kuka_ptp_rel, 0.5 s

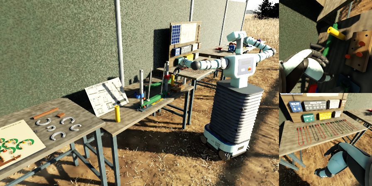R joints -25 95 67 123 139 -93 101, 371 -325 426, -3 62 -78, 88 -36 -32, 30, tips 13 10 105, 13 69 106, 5 36 62. L joints -10 94 16 113 84 -74 46, 435 512 227, -11 30 -95, -99 -5 10, 28, tips 13 -20 104, 20 -61 105, 5 -60 105. Torso joints 202. Base. Camera -1211 1681 883, 84 -35 -41, -39 -92 -2

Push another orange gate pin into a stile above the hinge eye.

R: PTP_REL {A1 0.00, A2 -0.06, A3 0.00, A4 -0.01, A5 0.01, A6 -0.03, A7 -0.04}
R: GRIP(29.7)
L: PTP_REL {A1 8.16, A2 -13.75, A3 -14.66, A4 -2.57, A5 -5.26, A6 15.97, A7 -11.79}
L: GRIP(33.2)
L: SET_index({index_x -1.0, index_y -0.5, index_z -0.2})
